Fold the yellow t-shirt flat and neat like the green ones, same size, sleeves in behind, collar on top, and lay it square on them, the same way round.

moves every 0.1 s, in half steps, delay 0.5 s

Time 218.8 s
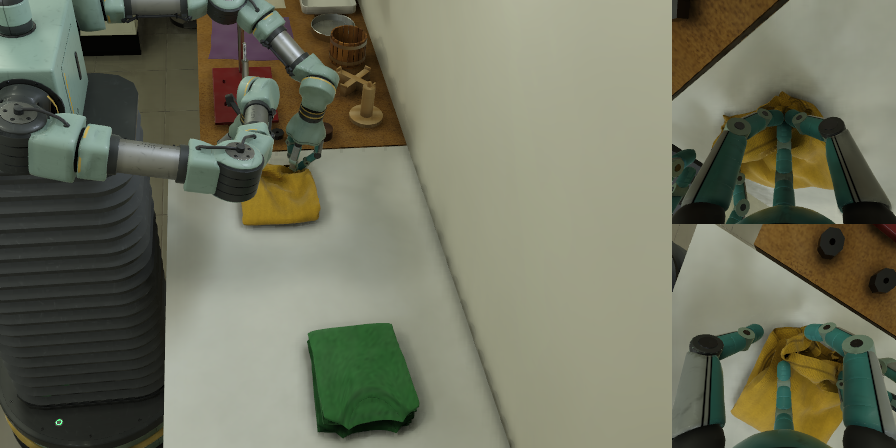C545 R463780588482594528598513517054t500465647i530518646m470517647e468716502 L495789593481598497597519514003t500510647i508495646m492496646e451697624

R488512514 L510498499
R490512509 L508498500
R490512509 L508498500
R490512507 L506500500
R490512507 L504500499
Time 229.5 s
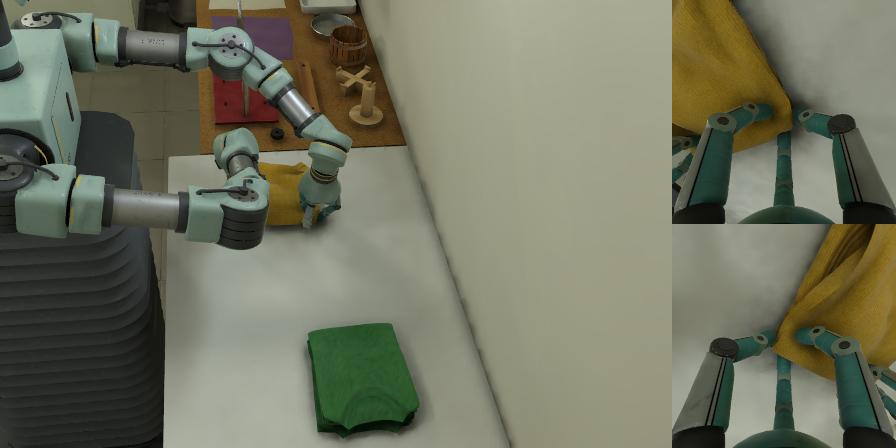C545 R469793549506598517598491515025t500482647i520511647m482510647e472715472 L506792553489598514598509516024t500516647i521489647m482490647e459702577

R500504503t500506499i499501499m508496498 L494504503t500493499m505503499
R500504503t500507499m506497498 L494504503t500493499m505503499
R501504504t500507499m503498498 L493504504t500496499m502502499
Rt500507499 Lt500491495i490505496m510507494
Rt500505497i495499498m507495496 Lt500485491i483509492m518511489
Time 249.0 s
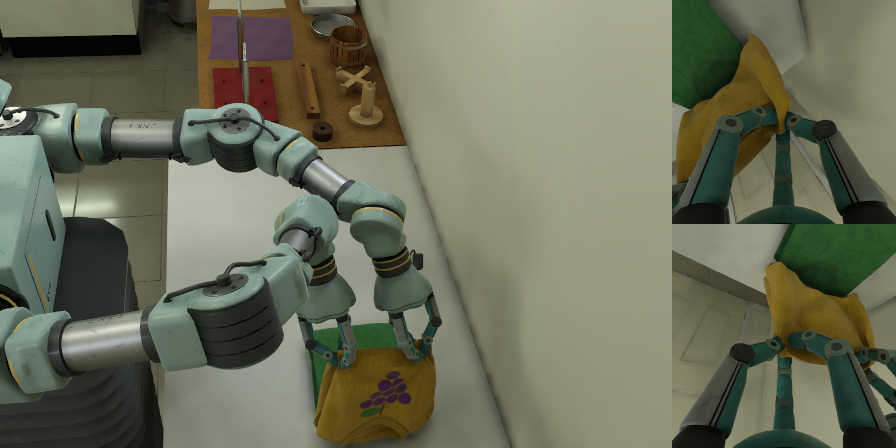C545 R518743423526589463596480520006t500495646i513506644m489507648e482665382 L552743429536584459593471521006t500504647i513493644m489492647e471688492

R492508527 L492510527501502504500
R495506518 L492504518500500503500
L493500510
hold
hold
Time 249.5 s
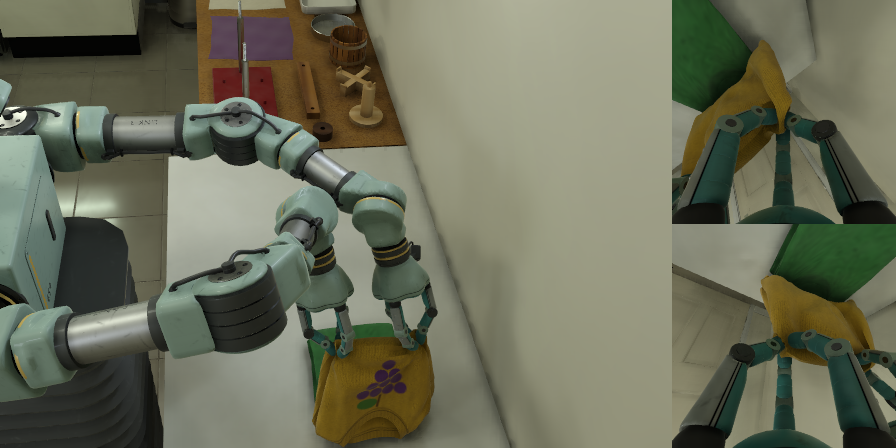C545 R517745429524590463596482519006t500495646i513506644m489507648e483667389 L551745436533585460594474521006t500504647i513493644m489492647e471689497

hold
hold
hold
L499496499
hold
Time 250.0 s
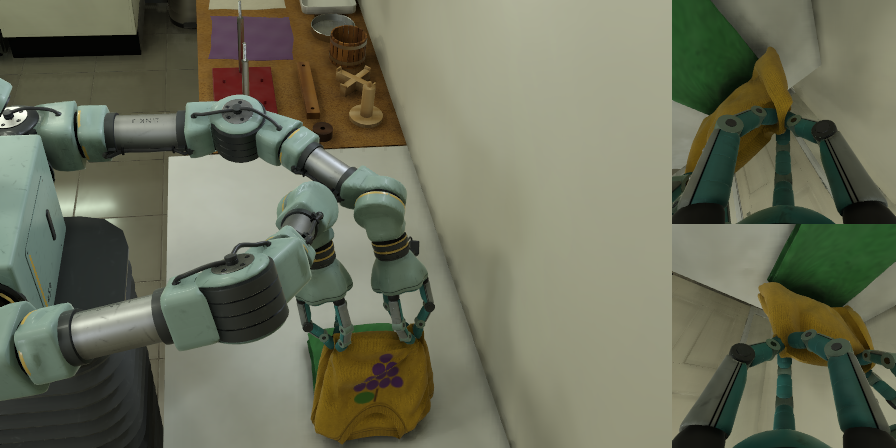C545 R516746432523590463597483519006t500495646i513506644m489507648e483668391 L550747439531586459595475521006t500504647i513493644m489492647e471689499

R497498497
L494498500
hold
hold
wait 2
R497496500
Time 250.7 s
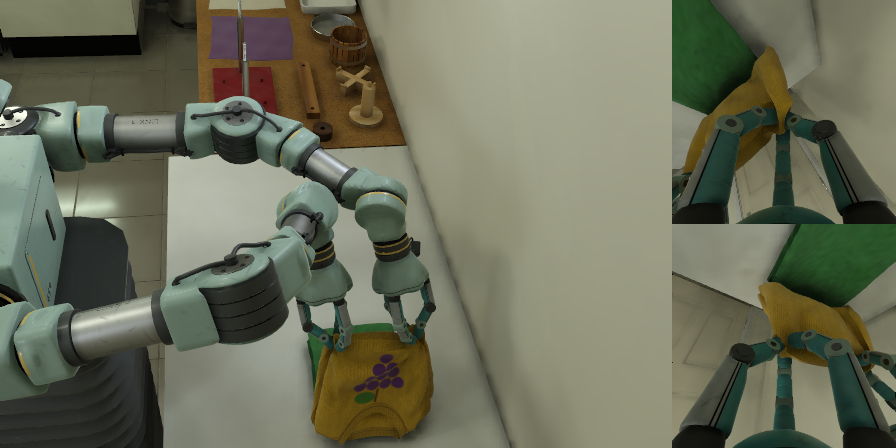C545 R516747432523590463597483519006t500495646i513506644m489507648e483668391 L550746438531586459595475520006t500504647i513493644m489492647e471689498

R497492497499498501500 L497490497500504497500
R499486493499494501500 L496484493503508494500
R499480490497490503500 L495478488505512493500
R499478487496490501500 L495478486506514492500
R499476484496488501500 L496478484505516490500
R499474482496488501500 L497476481505518490500
R501474480497486503500e498492477 L497476481506520489500
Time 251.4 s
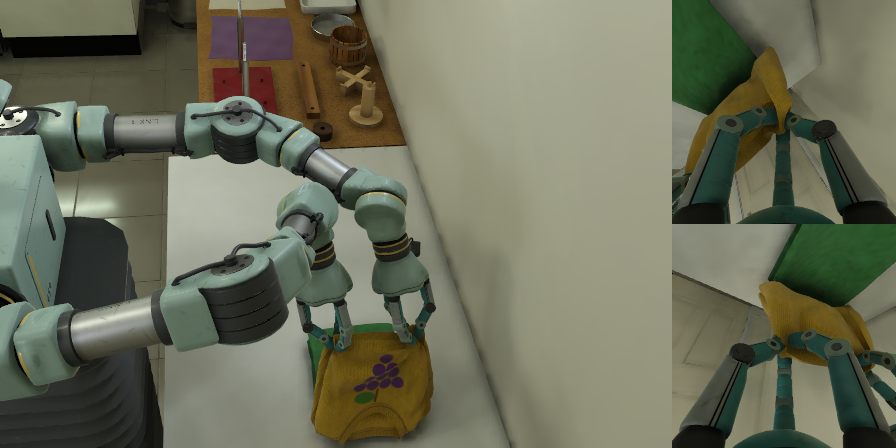C545 R517746431523590463596484520006t500495646i513506644m489507648e483668390 L551746438531586459595474518006t500504647i513493644m489492647e471689498

R501476480497484503500 L497474479506522489500
R502478479497484503500 L497476479505522487500
R501478477494484503500 L495478477505522487500
R501480477494484503500 L495480477508522488500
R501480477494484503500 L497482479508522488500
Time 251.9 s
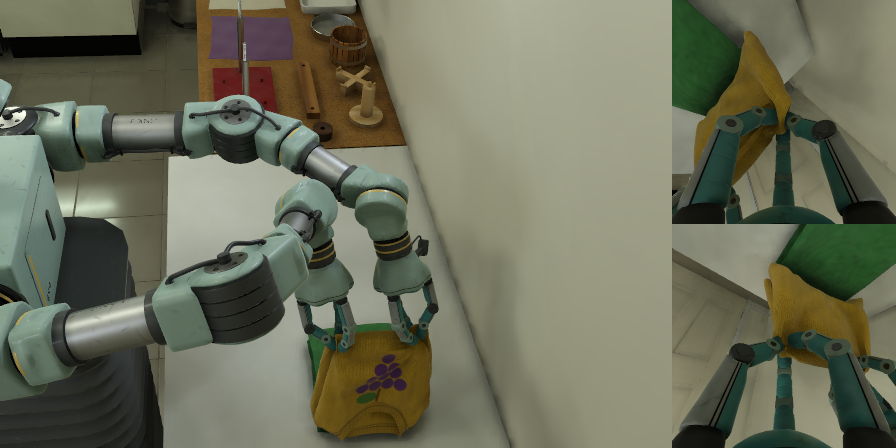C545 R517741428525589463594486530006t500495646i513506644m489507648e482664387 L551741434532585459594467505006t500504647i513493644m489492647e471687495

R501484477497486503500 L498484477508520488500
R501486477497486503500 L495486477505520487500
R501488477497486503500 L495488477505520487500
R501488477494486503500 L497488481506520489500
R501492480494486503500 L497492481505518490500
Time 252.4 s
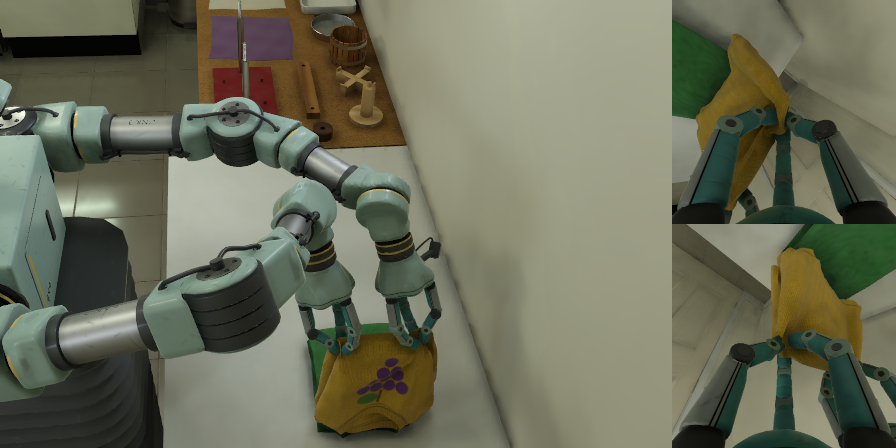C545 R518737423528589463590489542006t500495646i513507644m489507648e480660382 L551737429533584458590459487006t500504647i512493644m489492647e471685491

R501494483497488503500 L497492481505516490500
R499494484499490501500 L496494484503514492500
R499494487499492501500 L495496486505512493500
hold
hold
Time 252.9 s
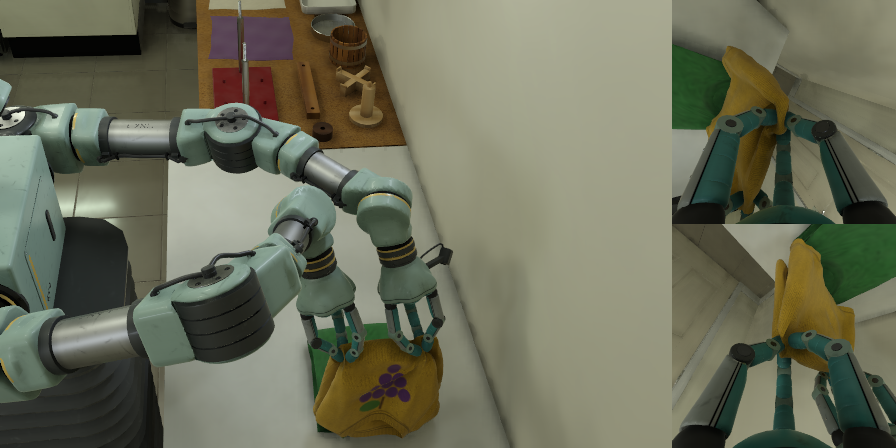C545 R519735418530588464585492552006t500495646i512507644m489507648e479658377 L551735423533584456583452471006t500504647i512492644m488493647e471685486

hold
L494496503
hold
R497498500
hold
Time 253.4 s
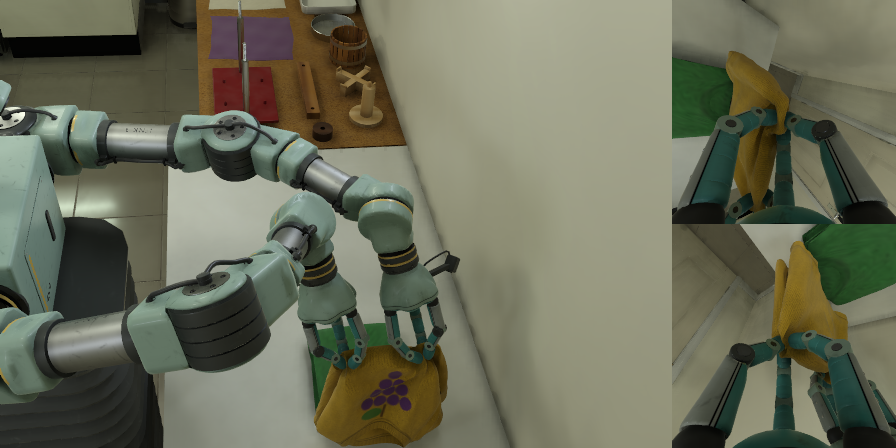C545 R520734415531588465582494557006t500495646i512507644m488507648e478657374 L552734420533583456578450464006t500504647i512492644m488493647e471685483

hold
L493496504
hold
hold
hold
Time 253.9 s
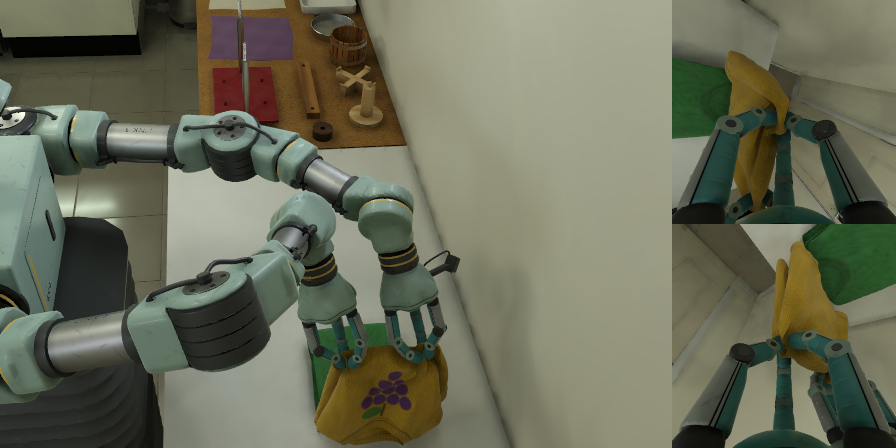C545 R520734415531588464582494557006t500495646i512507644m488507648e478657374 L552734421533583456578450464006t500504647i512492644m488493647e471685482

hold
hold
hold
hold
hold
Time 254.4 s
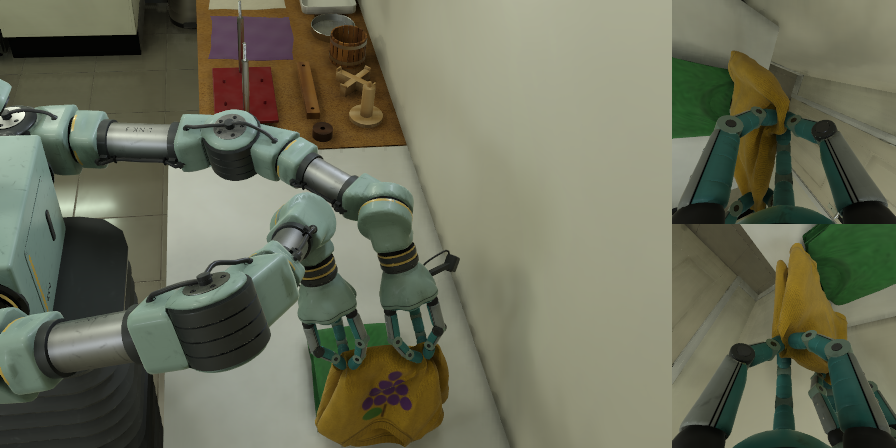C545 R520734415531588464582494557006t500495646i512507644m488507648e478657374 L552734421533583456578450464006t500504647i512492644m488493647e471685483

hold
hold
hold
hold
hold
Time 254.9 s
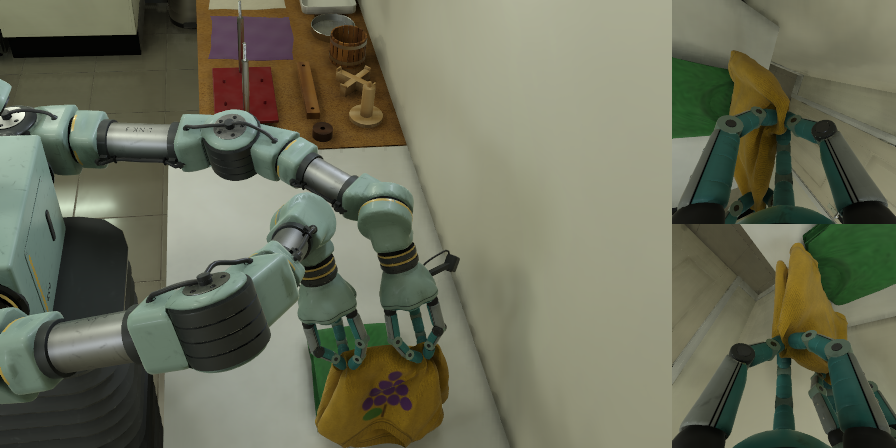C545 R520734415531588464582494557006t500495646i512507644m488507648e478657374 L552734421533583456578450464006t500504647i512492644m488493647e471685483

L494498503497496503500
L494498503496490504500
R497496503501502499500 L494498503494482508500
R497496503501504499500 L494496503493480510500
R496496501501506499500 L494496503492476512500
L493496501491476514500
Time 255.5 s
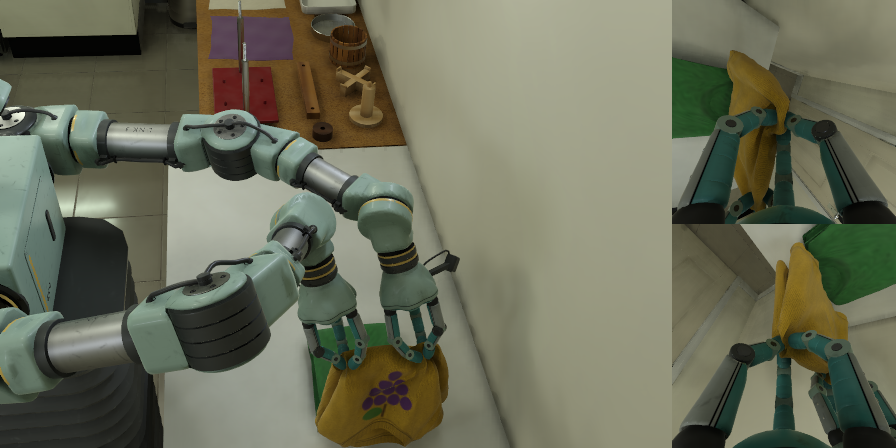C545 R520734415531588464582494557006t500495646i512507644m488507648e478657374 L552734421533583456578450464006t500504647i512492644m488493647e471685483

R497498500500504497500 L493498501491474514500
R499498501502506496500 L494496503488472514500
L494496503488470514500
R497496503503506497500 L496496504488468516500
R496496501501506499500 L494496503488468516500
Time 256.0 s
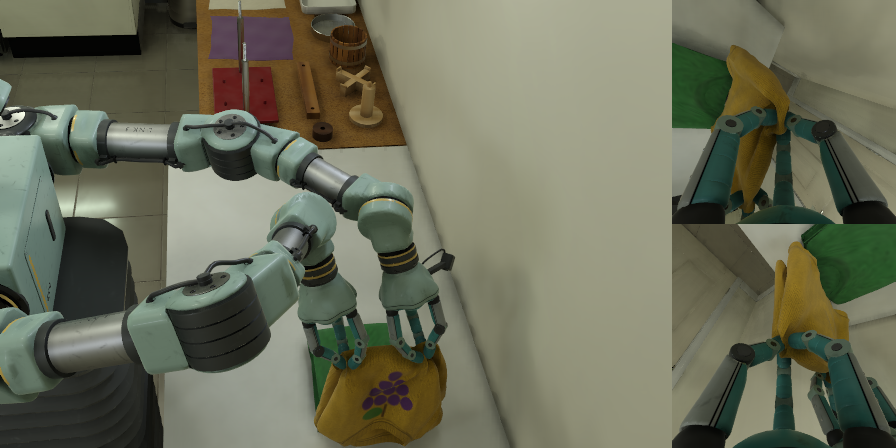C545 R520734415531588464584493555006t500495646i512507644m488507648e479657374 L552734421533584456586454478006t500504647i512492644m489493647e471685482

R496496501501506499500 L493498501487466518500
R497496500501506499500 L493498501488466516500
R499496501503506497500 L494496503488466519500
R499498501503508497500 L494496503488466519500
R496498501503508497500 L494496503487466518500
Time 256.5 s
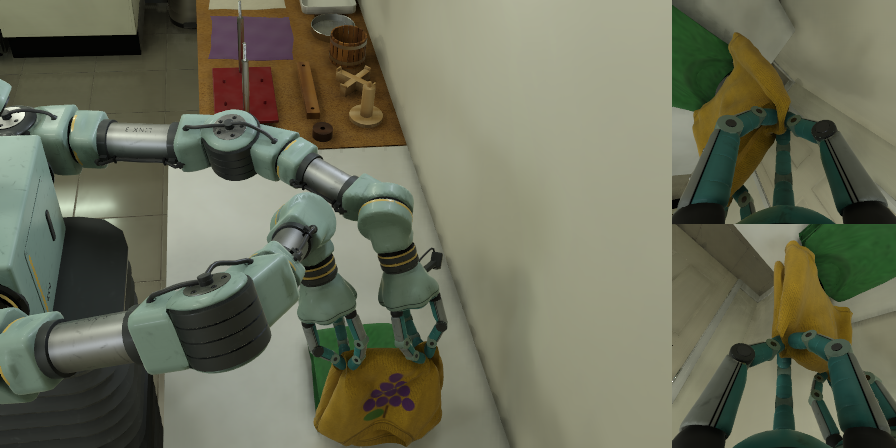C545 R520734415531588464585491551006t500495646i512507644m488507648e479657374 L552734421533584457593464503006t500504647i512493644m489492647e470685482

L494498503488466516500
R496496501502506496500 L496498504488466516500
R497496503502506496500 L494496503488468516500
R497496503503506497500 L494496503488468516500
R497496503501506499500 L493496501488470516500
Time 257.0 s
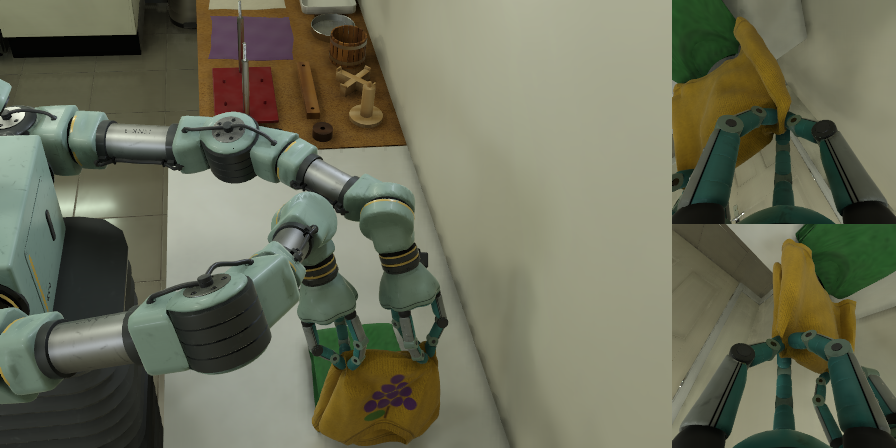C545 R520734415530588464588489546006t500495646i513507644m489507648e479658374 L552734421533584457593480531006t500504647i513493644m489492647e470685481

R497498500501506499500 L494498503489470515500
R497498500501506499500 L493498504489472515500
R497498500501506499500 L493498504491474514500
L493496504491476514500
R496496501500504497500 L491498502492478512500
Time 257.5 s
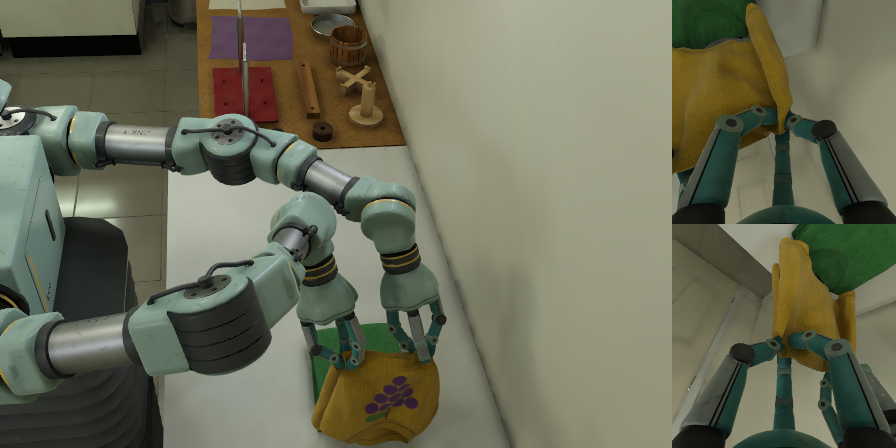C545 R519734415530588465590486542006t500495646i513507644m489507648e479658373 L552734421532585458584496555006t500504647i513493644m490491647e470685479

L493498504493480510500
R496496501501504499500 L491498502494482508500
R497498503 L493496504
L494496503497494503500
L494496503
